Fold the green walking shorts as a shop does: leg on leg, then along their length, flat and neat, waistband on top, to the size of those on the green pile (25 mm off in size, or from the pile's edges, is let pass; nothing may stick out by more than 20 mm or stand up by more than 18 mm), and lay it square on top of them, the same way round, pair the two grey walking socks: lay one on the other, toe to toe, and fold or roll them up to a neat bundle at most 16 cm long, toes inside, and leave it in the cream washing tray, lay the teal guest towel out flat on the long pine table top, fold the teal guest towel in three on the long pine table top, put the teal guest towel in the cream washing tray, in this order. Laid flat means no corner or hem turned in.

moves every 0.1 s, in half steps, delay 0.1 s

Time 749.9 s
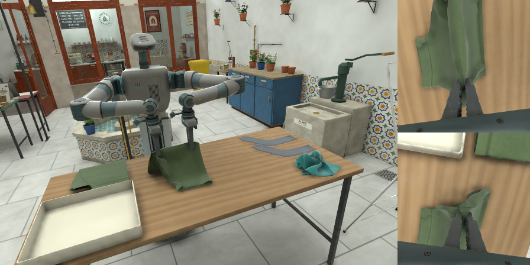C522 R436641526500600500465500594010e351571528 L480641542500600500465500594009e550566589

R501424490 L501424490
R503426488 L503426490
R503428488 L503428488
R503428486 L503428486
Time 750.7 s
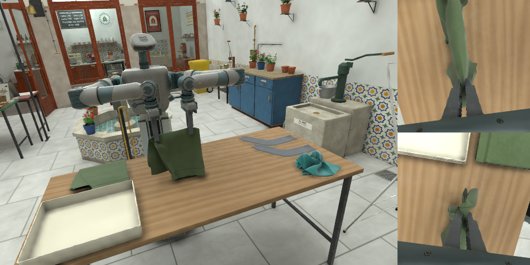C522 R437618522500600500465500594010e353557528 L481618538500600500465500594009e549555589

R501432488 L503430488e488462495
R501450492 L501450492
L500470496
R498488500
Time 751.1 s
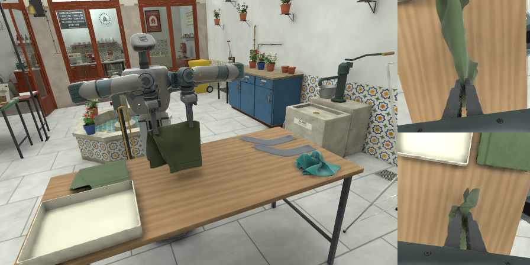C522 R438608520500600500465500594010e354551529 L482609537500600500465500594009e548549589

hold
hold
hold
hold
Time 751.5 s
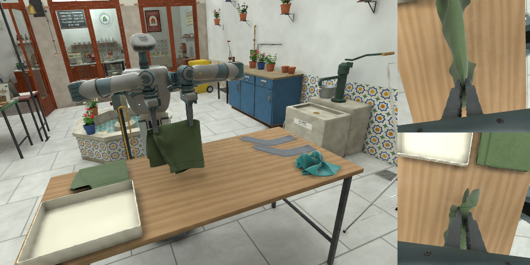C522 R438606520500600500465500594010e354550529 L482606536500600500465500594009e548548589

hold
R496496502
hold
hold
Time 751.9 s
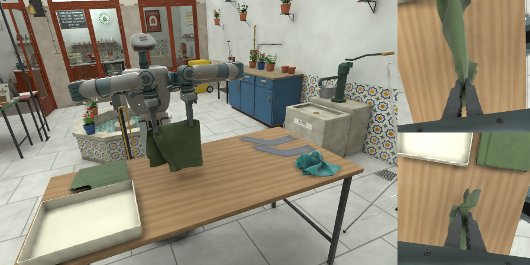C522 R438606520500600500465500594010e354550529 L482606536500600500465500594009e548548589

hold
hold
hold
hold
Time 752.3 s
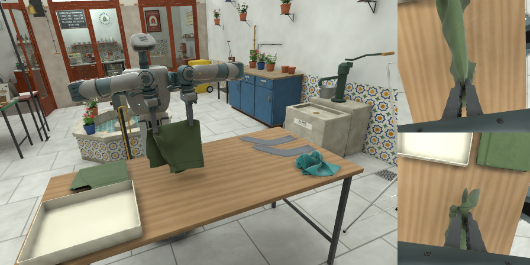C522 R438606520500600500465500594010e354550529 L482606536500600500465500594009e548548589

hold
hold
hold
hold
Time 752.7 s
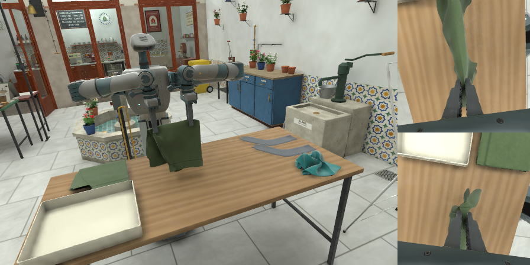C522 R438606520500600500465500594010e354550529 L482606536500600500465500594009e548548589

hold
hold
hold
hold
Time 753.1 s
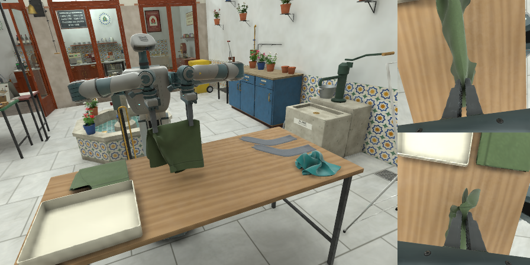C522 R438606520500600500465500594010e354550529 L482606536500600500465500594009e548548589

hold
R496496502e502506500 L498496502e496506496
Re502510502 Le494510495
Re504514502 Le494516497
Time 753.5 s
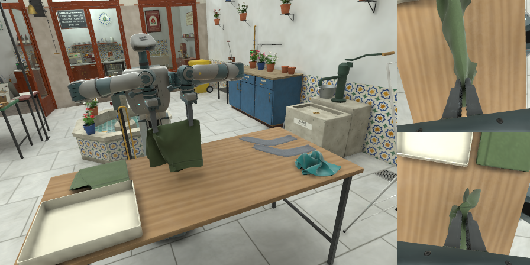C522 R438606520500600500465500594010e354550529 L482606536500600500465500594009e548548589

Re504518504 L498494502e492520497
Re506520505 Le492522497
R498496504e508522505 Le490524497
Re507522507 Le490526497
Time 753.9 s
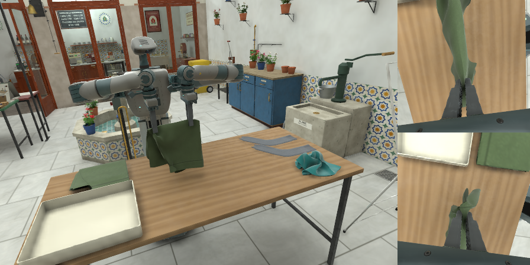C522 R438606520500600500465500594010e354552529 L482606536500600500465500594009e547551589

Re507526507 Le490528497
Re507526507 Le490528497
Re507524507 Le488528497
Re509524509 L498498504e488528497
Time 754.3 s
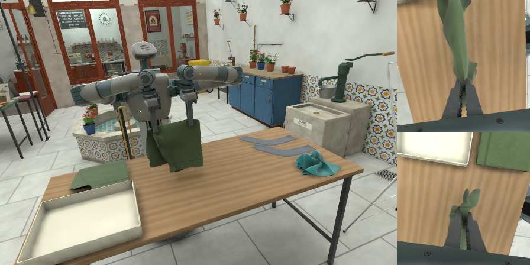C522 R438606520500600500465500594010e355556530 L482606536500600500465500594009e546555589

Re509526509 Le488530497
R496498502e509526509 Le488528497
Re507524507 Le488524497
Re507520507 Le490520497
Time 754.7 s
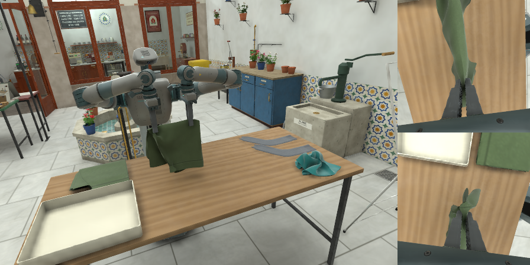C522 R438606520500600500465500594010e356559532 L482606536500600500465500594009e545559589

L496498502
R498500502
hold
R498500502
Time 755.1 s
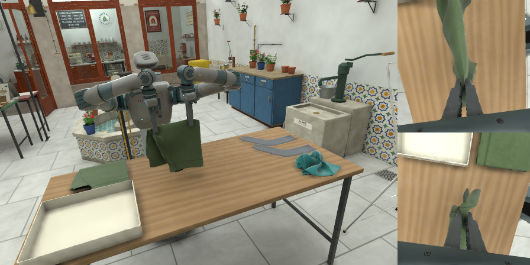C522 R438606520500600500465500594010e357561533 L482606536500600500465500594009e544561589

hold
hold
hold
hold
B499498500
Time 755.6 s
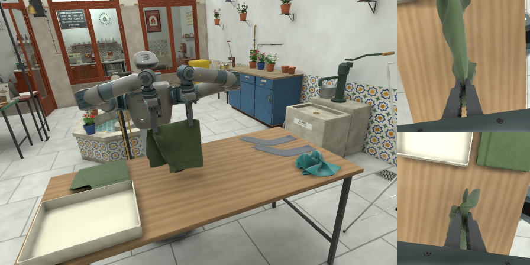C522 R438606520500600500465500594010e357561533 L482606536500600500465500594009e544561589

B496494502
B491487503
B486480505
L493494505 B482473507
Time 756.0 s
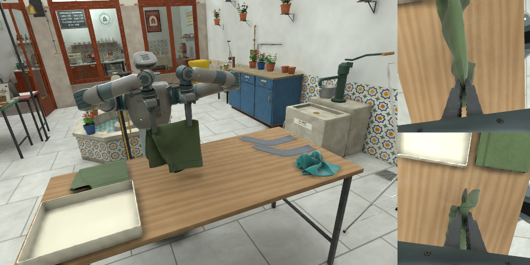C522 R435607521499600500465500594010e355561534 L480607538499600500464499593009e541561591

B478466508
B474460509
B470455511
B468450513
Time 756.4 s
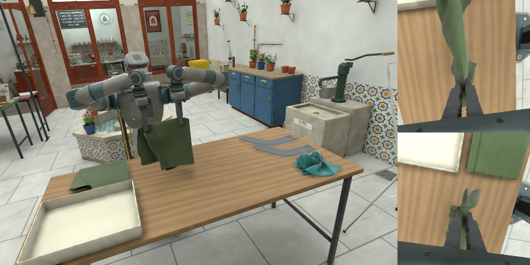C522 R422606529500600500462500593010e342561539 L466606547500600500462500593009e528561600

B465446513
B463443514
B461441514
B460438515
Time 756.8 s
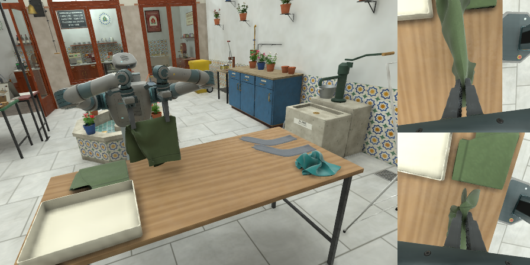C522 R402606541500600500459500591010e323561547 L445606560500600500458500591009e506561615

B459437515
B460438516
B460439515
B461441514
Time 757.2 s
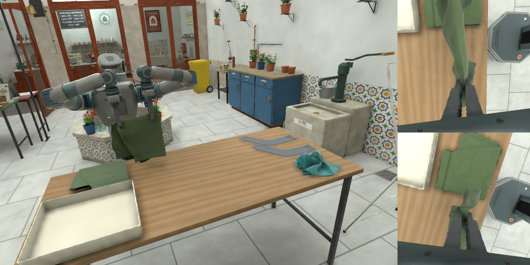C522 R379606552500600500455500589010e300561555 L421606574500600500454500589008e480562632

B463443514
B465447513
B468450512
B471455511
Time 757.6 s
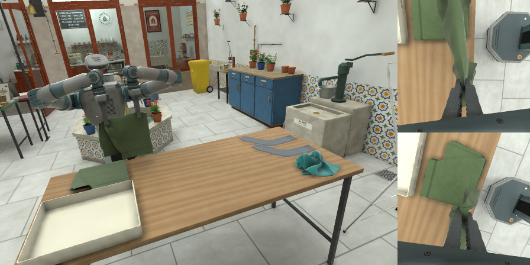C522 R358606562500600500451500587010e279561562 L399606585500600500451500587008e455562646

B474461510
B478467508
B482474506
B487480505
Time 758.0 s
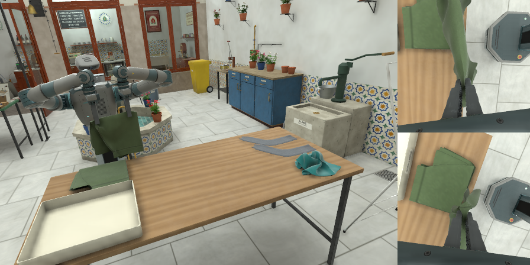C522 R343606568500600500449500586010e263562566 L384606592500600500449500586008e437562655

B492487503
hold
hold
hold
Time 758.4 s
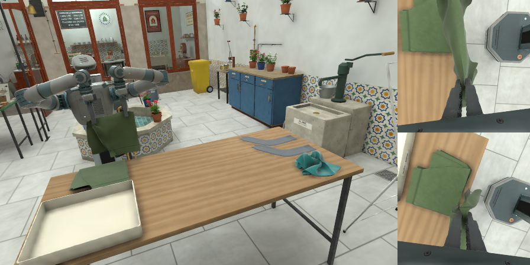C522 R339606570500600500448500586010e257562567 L379606594500600500448500585008e430562658

hold
hold
hold
hold
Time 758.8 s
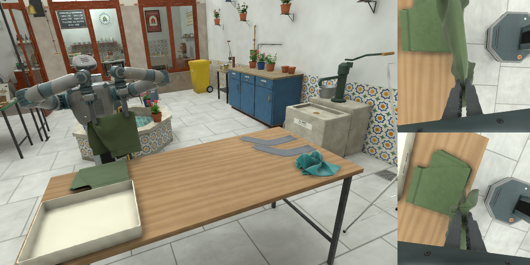C522 R339606570500600500448500586010e257561567 L380606594500600500448500585008e431562658

hold
hold
hold
hold
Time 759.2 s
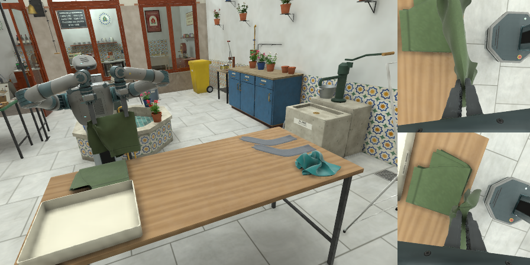C522 R339606570500600500448500586010e257561567 L380607594500600500448500585008e431562658

hold
hold
hold
hold
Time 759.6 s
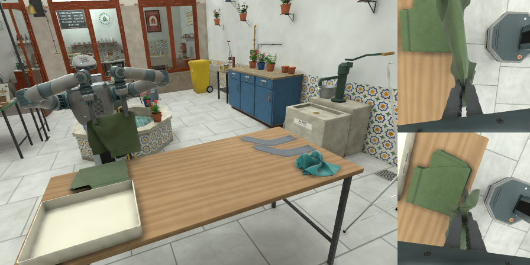C522 R339606570500600500448500586010e257561567 L380606594500600500448500585008e431562658

hold
hold
hold
hold
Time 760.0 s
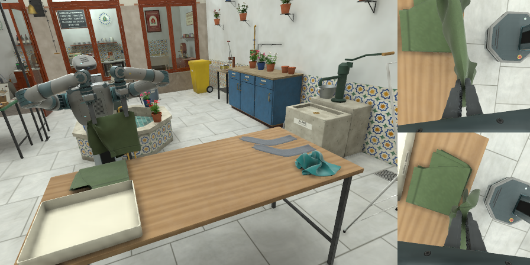C522 R339606570500600500448500586010e257561567 L380606594500600500448500585008e431562658

hold
hold
hold
hold
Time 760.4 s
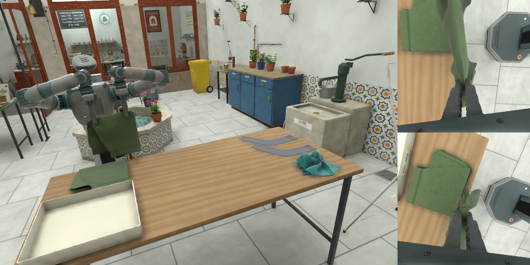C522 R339606570500600500448500586010e257561567 L380606594500600500448500585008e431562658

hold
hold
hold
hold
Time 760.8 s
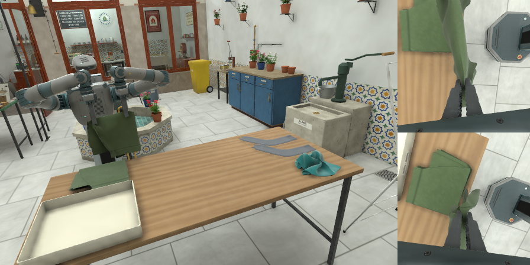C522 R339606570500600500448500586010e257561567 L380606594500600500448500585008e431562658

hold
hold
hold
hold
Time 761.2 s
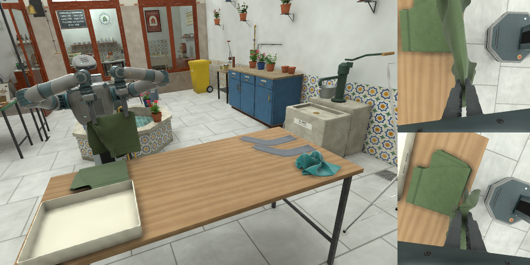C522 R339606570500600500448500586010e257561567 L380606594500600500448500585008e431562658

hold
hold
hold
hold
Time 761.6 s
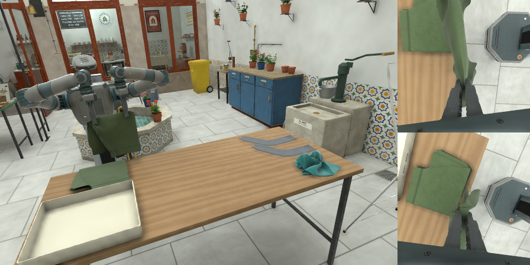C522 R339606570500600500448500586010e257561567 L380606594500600500448500585008e431562658

hold
hold
hold
hold
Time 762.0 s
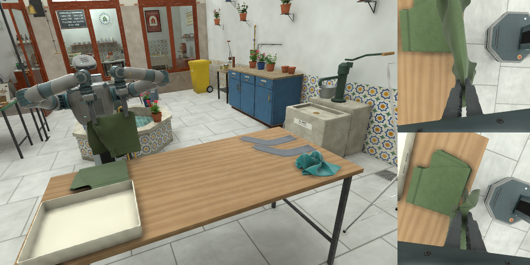C522 R339606570500600500448500586010e257561567 L380606594500600500448500585008e431562658

hold
hold
hold
hold
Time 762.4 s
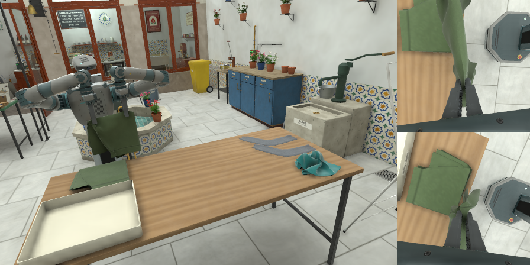C522 R339606570500600500448500586010e257561567 L380606594500600500448500585008e431562658

hold
R496498498 L496498496
R490498475496504498500e488484503 L493496471496504498500e485482485
R484496448492506495500e476476502 L489496441492506495500e472474471
R480494428488510495500 L485494414489510493500e462472456
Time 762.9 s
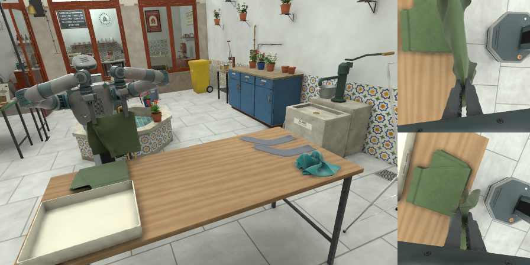C522 R339606569500600500448500586010e257561567 L380607593500600500448500586008e430561657

R477494418487510493500 L485494402487510493500
R477496416487510493500 L485494398485512493500
R479496416485510493500 L487494398485512493500
R477494416485512493500 L487494400483512492500
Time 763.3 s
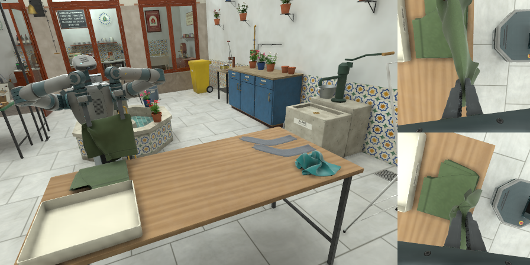C522 R336606557503600494453507588010e252558567 L378606579503600494453506588008e424557650

R477494416485512493500 L485494400483510492500
R477494416487512493500 L485494400483510492500
R477494416487510493500 L485494400485510493500e451500445
R477494416486510495500 L485494398485512493500e448500447
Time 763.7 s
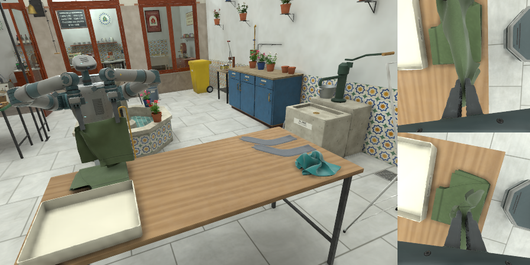C522 R333606543506599486459515590010e247559566 L376606563506599486459515590008e417558641

R479494416485510493500 L487494400485512493500
R487496419484508495500 L494494407483508492500
R497498421483504492500 L502496414483504492500
R507498424482502494500 L507496420483502492500
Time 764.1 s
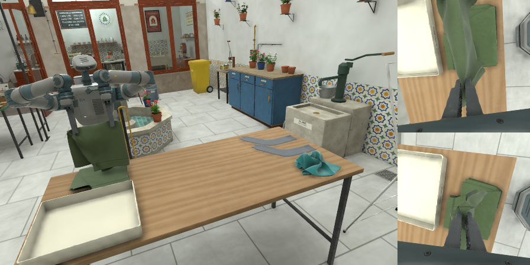C522 R330605529508597478465523591010e244559565 L374605547508597479465523591008e409558634

R511498425482500494500 L511498423483500492500
R513498425482500494500 L513498425483500492500
R513498425483500492500 L513498425483500492500
R511498425483500492500 L513498425483500492500
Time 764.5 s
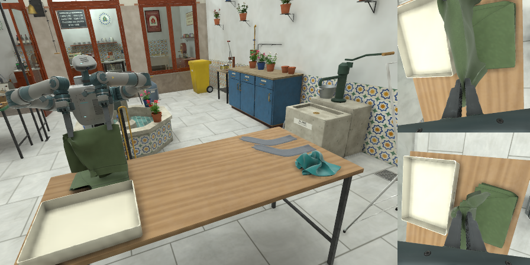C522 R332606517511595470466532589010e246561565 L375605534511595471467531589008e404559629

R511498425483500492500 L511498425482500494500
R511498425484500495500 L511498425482500494500
R510498429484500495500 L510498431482500494500
R506496450 L508496451486500495500
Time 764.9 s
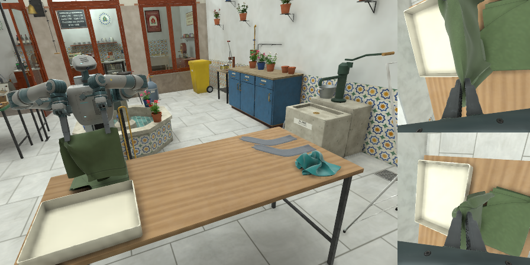C522 R334606505515592462467540585010e248563565 L377606521514592463468540586008e399561624

R502496472492500497500
L501494492
hold
hold
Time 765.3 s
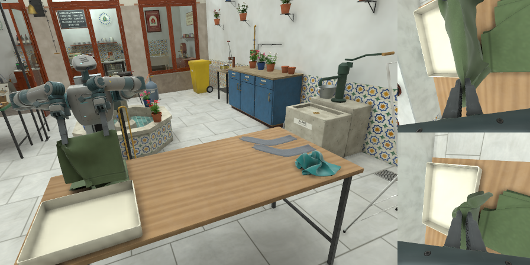C522 R335606498516589458468545583010e250563565 L379606515516589458469545584008e397562622

L500498502
hold
R500498504
R501498506
